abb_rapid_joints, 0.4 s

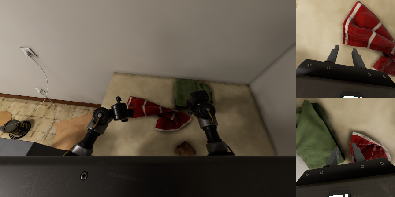R joints 7 7 -7 97 -6 -96 122, 483 -286 894, 15 -13 -98, -93 32 -18, 42. L joints 7 9 -24 104 -50 -88 82, 443 136 902, 34 1 -94, 12 -99 3, 42. Torso joints 944. Base. Head 0 58. Camera 119 0 1625, 53 0 -85, 0 -100 0
T_ROB_R: MoveAbsJ [7.2,7.2,-6.9,96.8,-5.6,-95.5,121.5], vmax, fine, tool0;
T_ROB_R: g_MoveTo 42.0;
T_ROB_L: MoveAbsJ [6.6,8.7,-23.7,103.9,-50.0,-87.6,81.9], vmax, fine, tool0;
T_ROB_L: g_MoveTo 41.6;
Set_torso [943.8];
Set_base [0.0,0.0,0.0];
Set_head [0.0,58.1];

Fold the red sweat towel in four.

T_ROB_R: MoveAbsJ [5.4,2.3,-2.4,94.4,10.4,-99.4,124.6], vmax, fine, tool0;
T_ROB_L: MoveAbsJ [6.7,8.8,-23.8,103.8,-49.9,-87.6,82.0], vmax, fine, tool0;
